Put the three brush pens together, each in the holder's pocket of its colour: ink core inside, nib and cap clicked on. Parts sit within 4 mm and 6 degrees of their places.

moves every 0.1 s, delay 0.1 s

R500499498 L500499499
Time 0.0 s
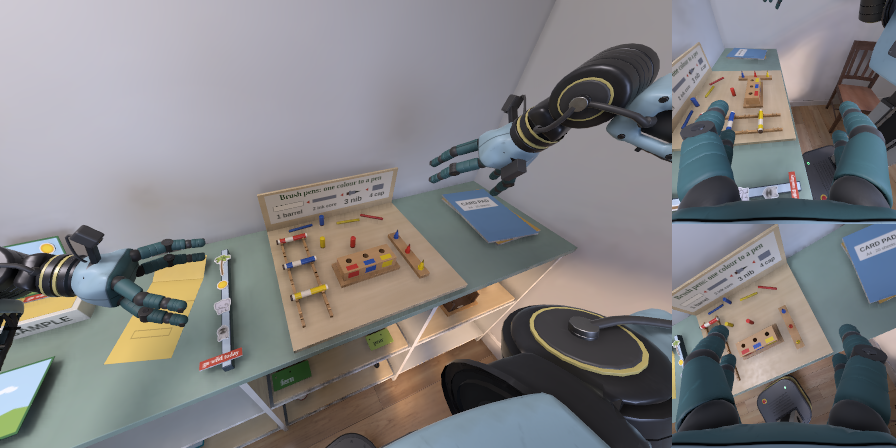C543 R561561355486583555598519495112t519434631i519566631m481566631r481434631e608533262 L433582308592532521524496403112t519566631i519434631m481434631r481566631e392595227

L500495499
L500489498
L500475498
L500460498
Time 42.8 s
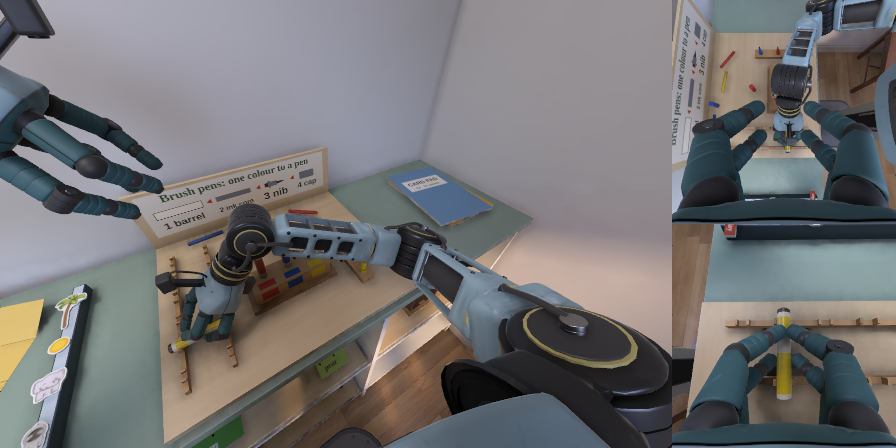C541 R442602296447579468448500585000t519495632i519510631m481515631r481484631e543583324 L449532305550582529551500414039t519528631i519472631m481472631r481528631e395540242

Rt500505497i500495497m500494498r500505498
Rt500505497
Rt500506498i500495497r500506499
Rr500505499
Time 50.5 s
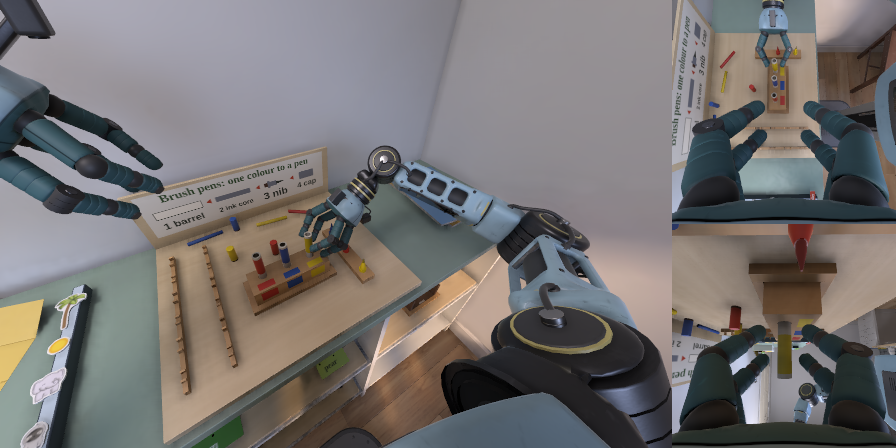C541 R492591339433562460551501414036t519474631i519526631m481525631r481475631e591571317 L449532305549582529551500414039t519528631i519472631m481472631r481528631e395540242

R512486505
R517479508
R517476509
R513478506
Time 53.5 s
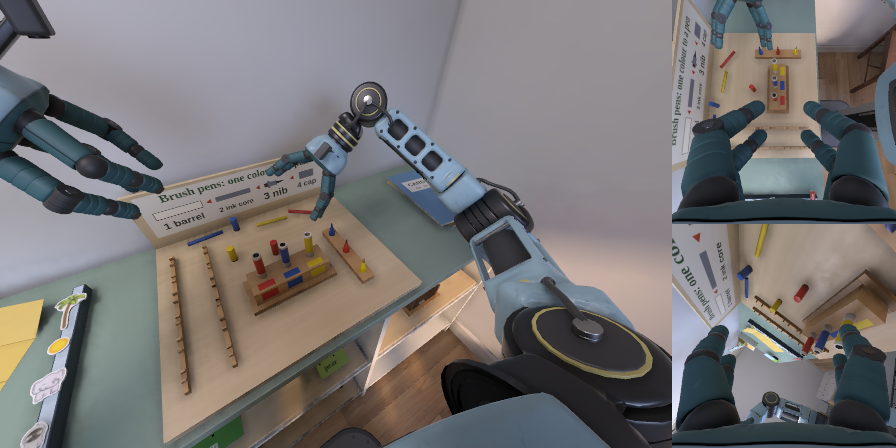C541 R481568356434572479572554456112t518434631i519566631m481566631r481434631e573566327 L449532305549582529551500414039t519528631i519472631m481472631r481528631e395540242

R464495519548470501500
R464504518548469499500
R464514516548469497500
R464522515547469495500
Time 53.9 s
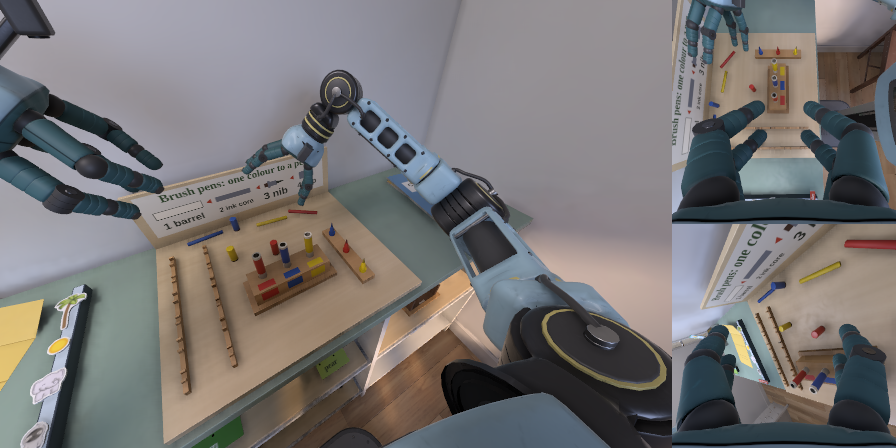C541 R470567362437577496577563512112t518434631i519566631m481566631r481434631e563563330 L449532305549582529551500414039t519528631i519472631m481472631r481528631e395540242

R465532514545469493500
R466540513543469491500
R468547511540470489500
R471551510537473488500
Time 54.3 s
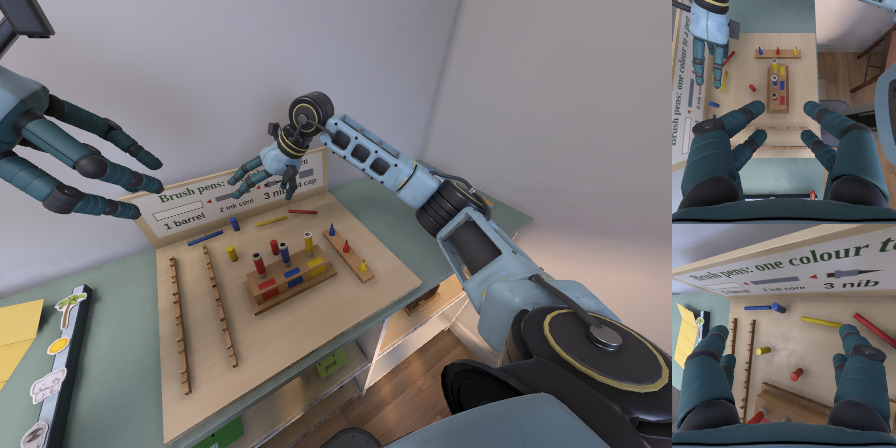C541 R460575367441580512570544557112t518434631i519566631m481566631r481434631e556564331 L449532305549582529551500414039t519528631i519472631m481472631r481528631e395540242

R476550508531477489500
R481545506524481491500
R487535504517487493500
R491525502511491496500
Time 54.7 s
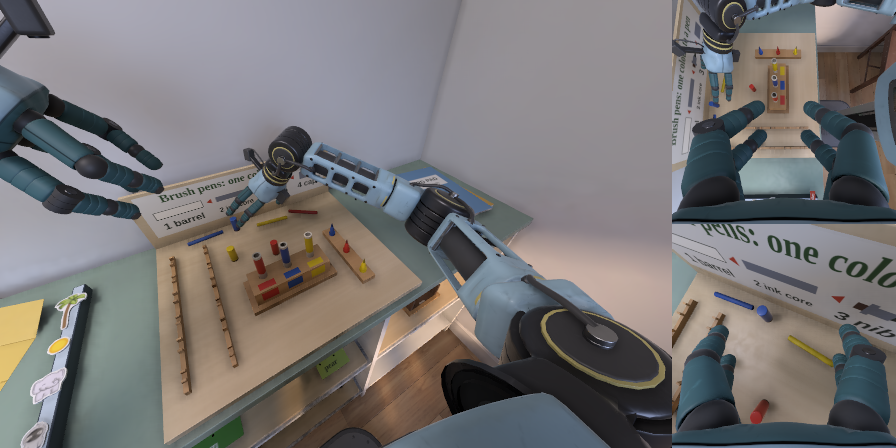C541 R452591371446580525552508585112t518434631i519566631m481566631r481434631e551567330 L449532305549582529551500414039t519528631i519472631m481472631r481528631e395540242

R495515501
R498509501503498499500
hold
hold
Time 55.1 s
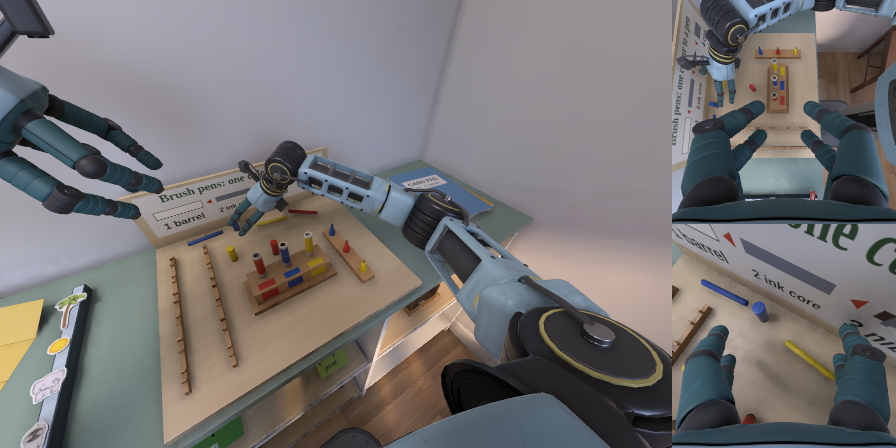C541 R450596372447580528547501588112t518434631i519566631m481566631r481434631e549569330 L449532305550582529551500414039t519528631i519472631m481472631r481528631e395540242

hold
hold
R500506498
R499513498
R499519498
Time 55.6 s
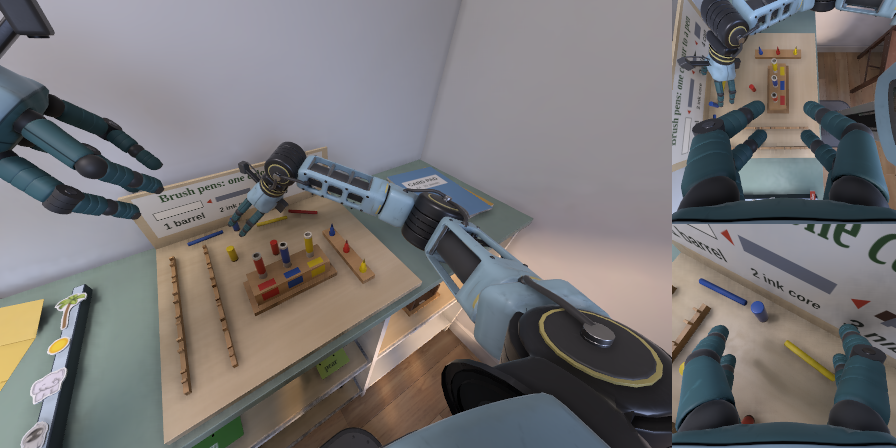C541 R450597372447580528547500588112t518434631i519566631m481566631r481434631e549569330 L449532305550582529551500414039t519528631i519472631m481472631r481528631e395540242

R499519498
R500515498
R501511498
hold
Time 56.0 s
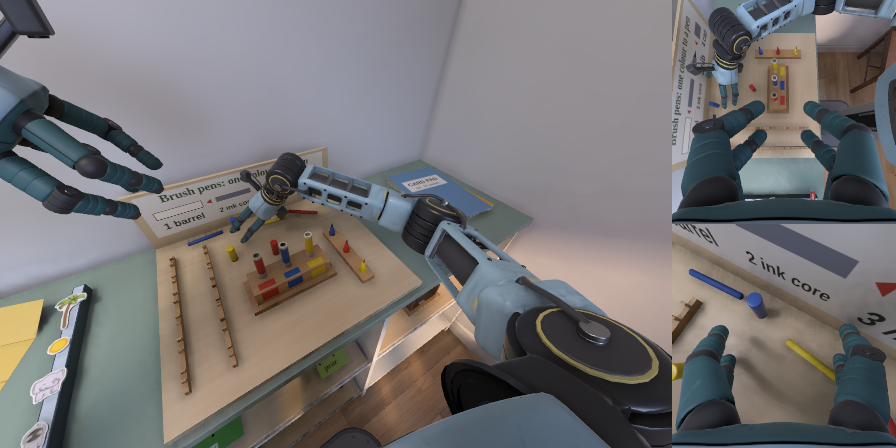C541 R449603372447580528547500588112t518434631i519566631m481566631r481434631e549572329 L449532305550582529551500414039t519528631i519472631m481472631r481528631e395540242

hold
hold
hold
hold
hold
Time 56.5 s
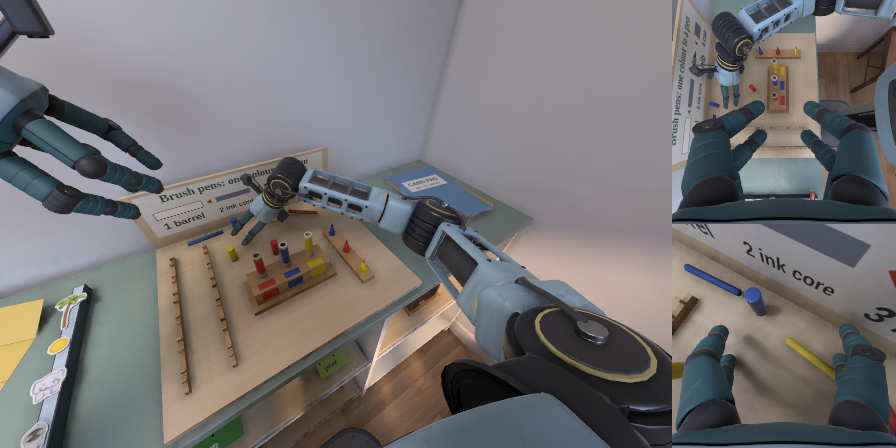C541 R449605371447580528547500588112t518434631i519566631m481566631r481434631e550572329 L449532305550582529551500414039t519528631i519472631m481472631r481528631e395540242

hold
R501499500
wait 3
R501499498t500506500i500494500m500493500r500506500
R503500497t500512500i500488500m500487500r500512500
R505500495r500512500
R507500494t500510500i500490500m500488500r500511500
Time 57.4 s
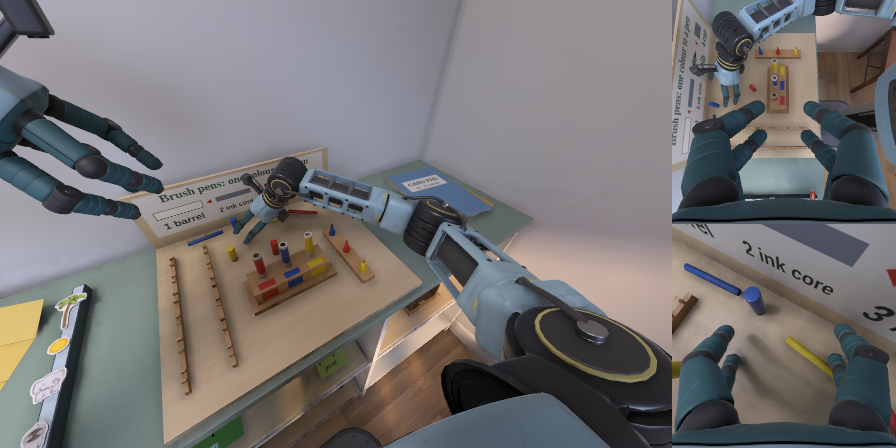C541 R450605371447580528547500588099t518443632i519558632m481558631r481442631e550572329 L449532305550582529551500414039t519528631i519472631m481472631r481528631e395540242

R508499493t500511500i500490500m500488500r500511500
R508499492t500511497i500490499m500488495r500511497
R508499492t500510492i500490495m500488490r500511492
R508499492t500514484i500489488m500483482r500514485
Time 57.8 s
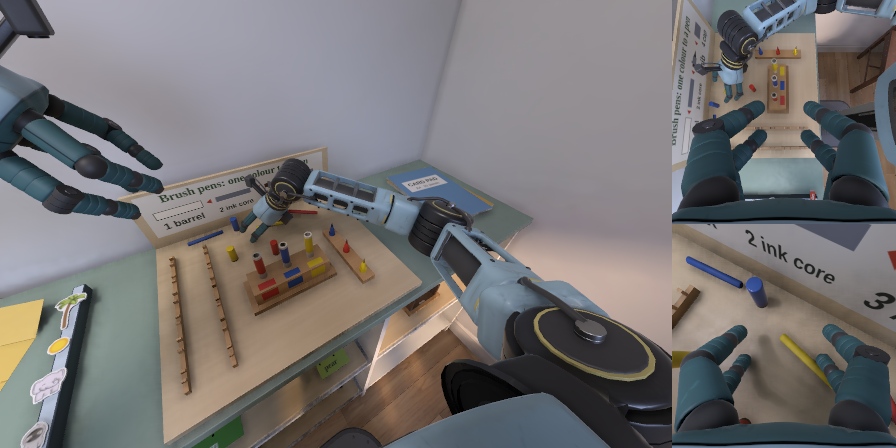C541 R452605369447580528547500588075t519456630i519547631m481544629r481455630e553573329 L449532305550582529551500414039t519528631i519472631m481472631r481528631e395540242

R507499493t500515483i500483482m500486484r500515483
R506499494t500512487i500486484m500489488r500513486
R505500495t500508492i500489488m500493492r500510490
R503499496t500503497i500493493m500497497r500504496
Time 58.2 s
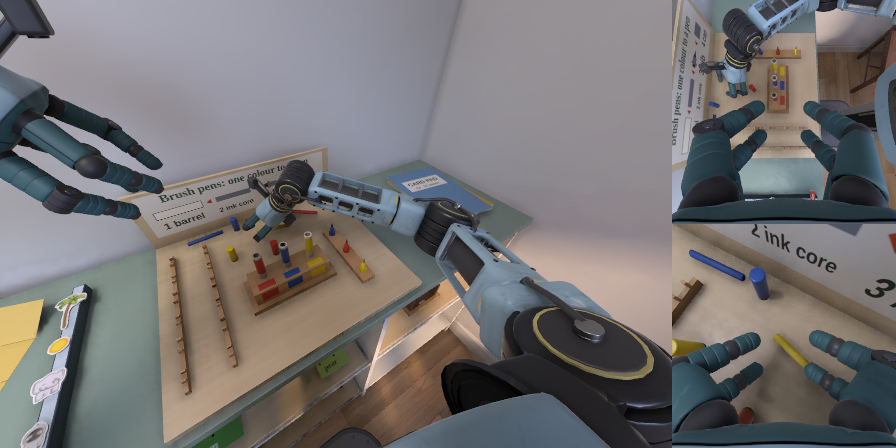C541 R454605368447580529547500588041t519472612i519530615m481528612r481471613e555573329 L449532305550582529551500414039t519528631i519472631m481472631r481528631e395540242

R502496498t500502498i500498497m500497498r500502498
R501491500t500500499i500501500m500500499
R500487500t500502499i500497500m500497499r500503499
R501485499t500501500i500498499m500499500r500501499
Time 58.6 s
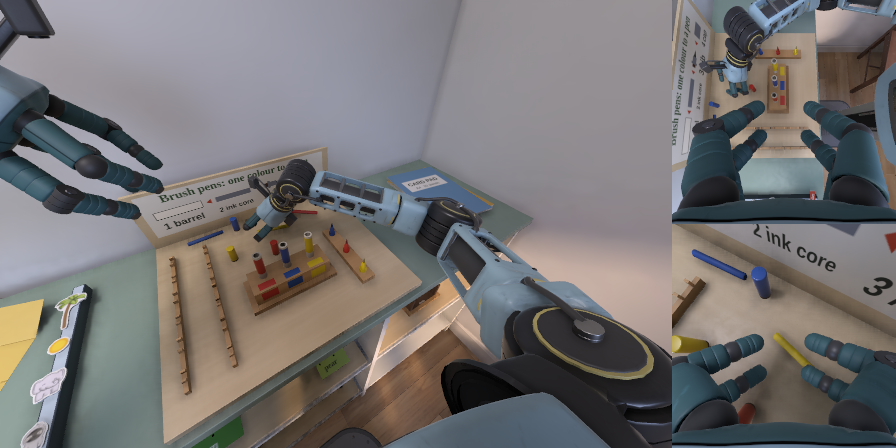C541 R455603367447580528547500588035t519475609i519526611m481525610r481474610e556573329 L449532305550582529551500414039t519528631i519472631m481472631r481528631e395540242

R501484498t500503499i500495498m500496498r500504498
R501484498t500499500i500500499m500501500r500500499
R500487498t500499500m500501500
hold
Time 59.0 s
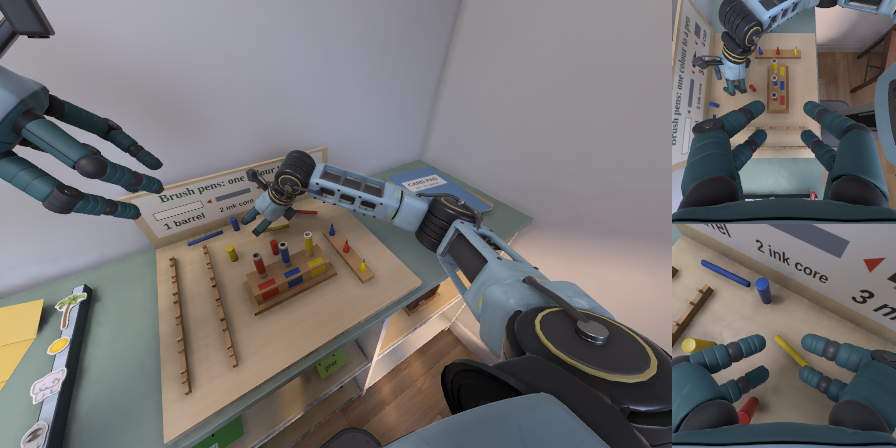C541 R455599367447580528547500588031t519476609i519523609m481523609r481477609e556571329 L449532305550582529551500414039t519528631i519472631m481472631r481528631e395540242

R500495499
hold
hold
hold
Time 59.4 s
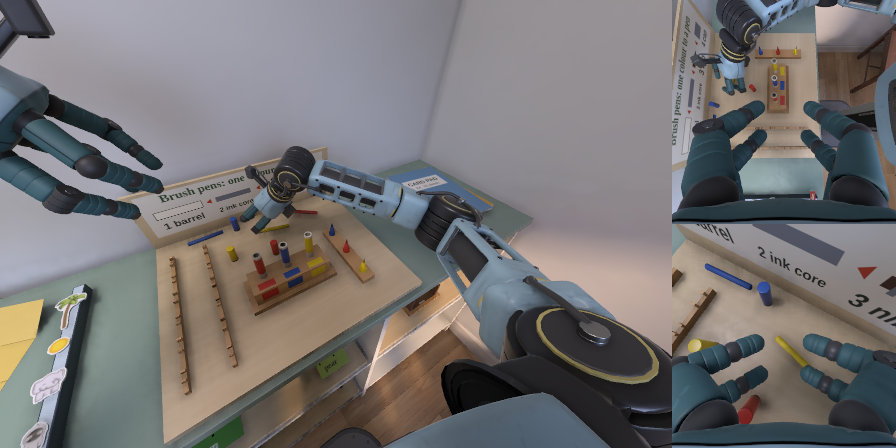C541 R455597367447580528547500588033t519475609i519524609m481524609r481476609e556570330 L449532305550582529551500414039t519528631i519472631m481472631r481528631e395540242

hold
R502495501501496499500 L504504503
R503491503500490497500 L509509508500500501500
R505491505500479494500 L515521516499500502500
R506494507499469491500 L521533522499500503500
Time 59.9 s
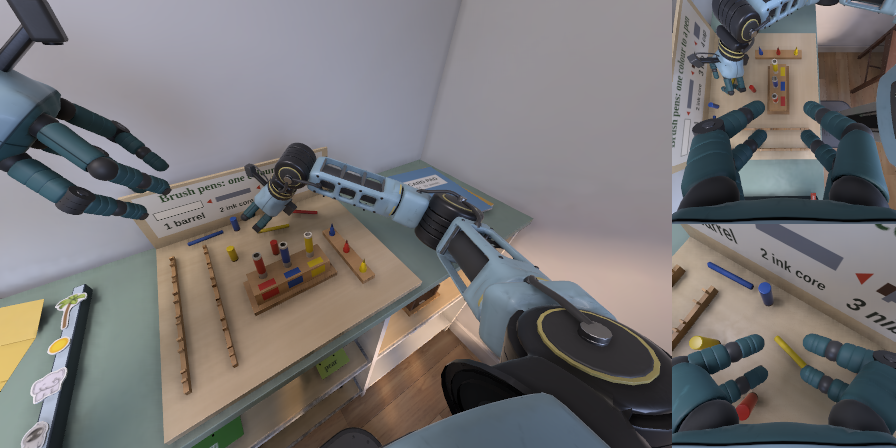C541 R455596368447581526542499591033t519475609i519524609m481524609r481476609e556569330 L451533306549582529551500414039t519528631i519472631m481472631r481528631e396541243

R507500508499459491500 L524547526498500505500
R507505507499455492500 L525556526497500506500
R506509505499456495500 L525561525497500507500
R506512503499462497500 L523561523497500506500
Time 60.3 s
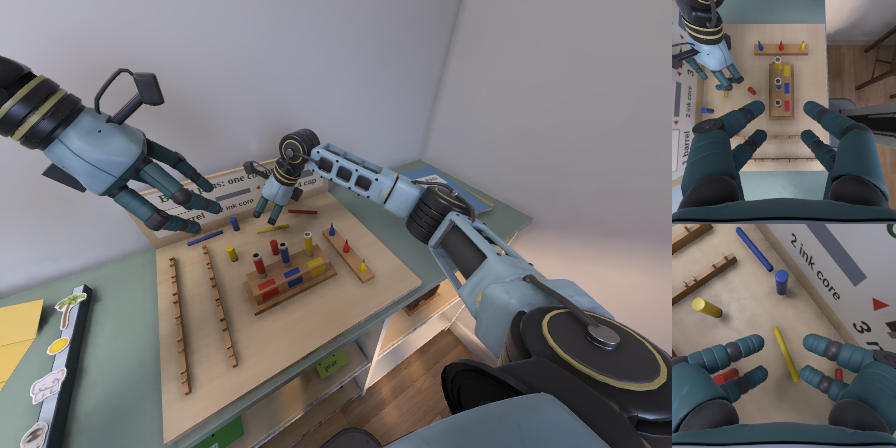C541 R457596370449586502502498600033t519475609i519524609m481524609r481476609e551566330 L458548314545585526551500414039t519528631i519472631m481472631r481528631e399545247

R504512501499472499500 L520554520498499505500
R502512500499481500500 L516546516498499504500
R500509499500490500500 L512534511
R500506499 L508524507
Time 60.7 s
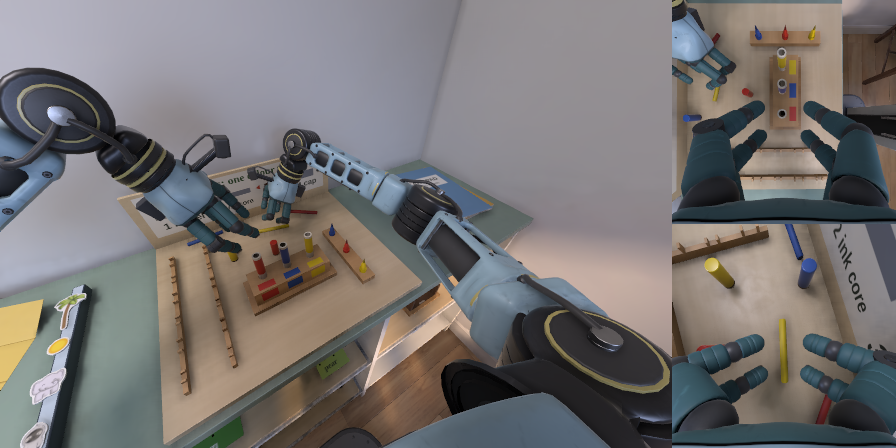C542 R459600370452587486471500596033t519475609i519524609m481524609r481476609e544565330 L464565321540589524551500414039t519528631i519472631m481472631r481528631e402550252

L505513504
L502507501
hold
hold
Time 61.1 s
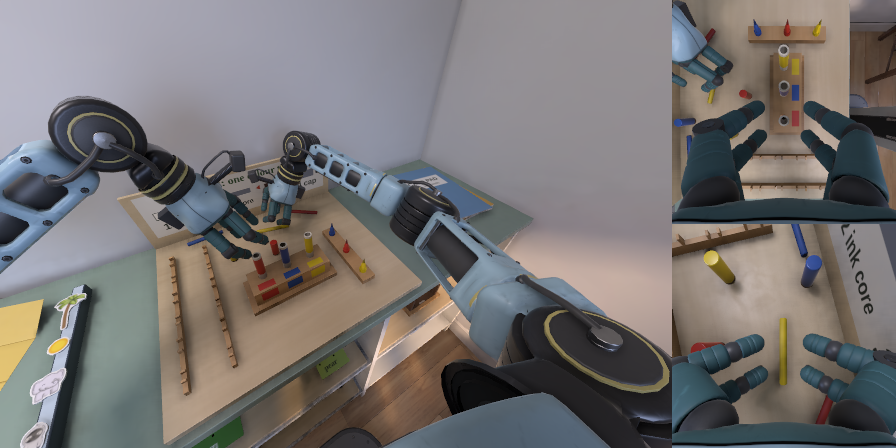C541 R458602370452587485469500595033t519475609i519524609m481524609r481476609e543566330 L465570323539589523551500414039t519528631i519472631m481472631r481528631e403553253

hold
R500505498t500505500i500495500m500495500r500505500
R501511498500499500500
R501517498t500505500i500495500m500495500r500505500
R501518498t500505500i500495500m500495500r500505500
